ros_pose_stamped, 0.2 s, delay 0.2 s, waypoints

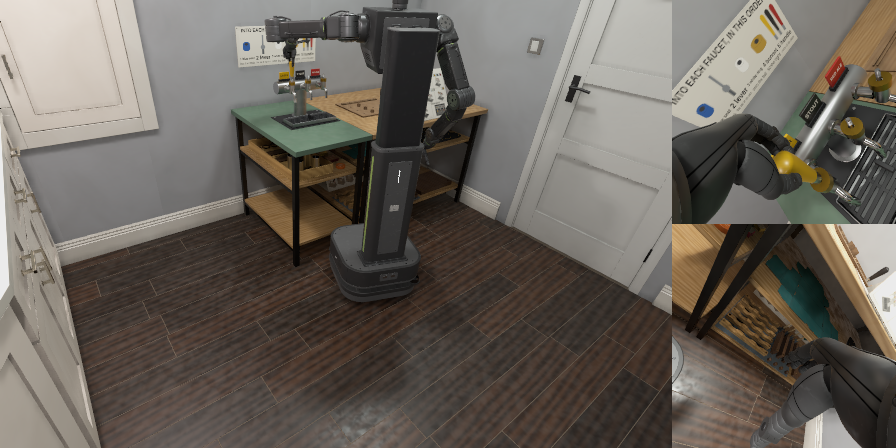R 163 -299 660, -7 -18 -98, 99 13 -10, 81, tips 13 -10 103, 18 89 104, 3 90 105, -10 90 102, -24 88 86. L 575 349 1084, -2 1 -100, -100 -1 2, 21, tips 13 -22 104, 20 -55 105, 5 -56 105, -8 -34 49, -18 -34 44. Base. Camera -1615 747 1515, 80 -25 -55, -27 -96 5
right_pose: {position: {x: 0.1631, y: -0.2991, z: 0.6598}, orientation: {x: 0.651, y: 0.752, z: -0.094, w: 0.034}}
right_gripper: {position: 0.0806}
right_thumb: {thumb_x: 0.0127, thumb_y: -0.0104, thumb_z: 0.1033}
right_index: {index_x: 0.0177, index_y: 0.0890, index_z: 0.1042}
right_middle: {middle_x: 0.0034, middle_y: 0.0897, middle_z: 0.1053}
right_ring: {ring_x: -0.0105, ring_y: 0.0900, ring_z: 0.1022}
right_little: {little_x: -0.0236, little_y: 0.0879, little_z: 0.0857}
left_pose: {position: {x: 0.5752, y: 0.3492, z: 1.0836}, orientation: {x: 0.710, y: -0.704, z: -0.008, w: 0.004}}
left_gripper: {position: 0.0211}
left_thumb: {thumb_x: 0.0131, thumb_y: -0.0221, thumb_z: 0.1043}
left_index: {index_x: 0.0199, index_y: -0.0553, index_z: 0.1055}
left_middle: {middle_x: 0.0051, middle_y: -0.0563, middle_z: 0.1051}
left_ring: {ring_x: -0.0084, ring_y: -0.0336, ring_z: 0.0490}
left_little: {little_x: -0.0181, little_y: -0.0341, little_z: 0.0438}
base: {forward: 0.0000, left: 0.0000, turn_left: 0.000}

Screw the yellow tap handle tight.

right_pose: {position: {x: 0.1641, y: -0.2992, z: 0.6591}, orientation: {x: 0.654, y: 0.750, z: -0.091, w: 0.036}}
right_thumb: {thumb_x: 0.0125, thumb_y: -0.0103, thumb_z: 0.1033}
right_index: {index_x: 0.0178, index_y: 0.0890, index_z: 0.1043}
right_middle: {middle_x: 0.0033, middle_y: 0.0896, middle_z: 0.1053}
right_ring: {ring_x: -0.0106, ring_y: 0.0899, ring_z: 0.1022}
right_little: {little_x: -0.0237, little_y: 0.0878, little_z: 0.0858}
left_pose: {position: {x: 0.5761, y: 0.3515, z: 1.0841}, orientation: {x: 0.278, y: -0.960, z: -0.003, w: 0.004}}
left_gripper: {position: 0.0068}
left_thumb: {thumb_x: 0.0155, thumb_y: -0.0435, thumb_z: 0.0970}
left_index: {index_x: 0.0180, index_y: -0.0423, index_z: 0.1015}
left_middle: {middle_x: 0.0049, middle_y: -0.0454, middle_z: 0.1012}
left_ring: {ring_x: -0.0084, ring_y: -0.0346, ring_z: 0.0473}
left_little: {little_x: -0.0178, little_y: -0.0342, little_z: 0.0436}
base: {forward: -0.0001, left: -0.0001, turn_left: 0.000}
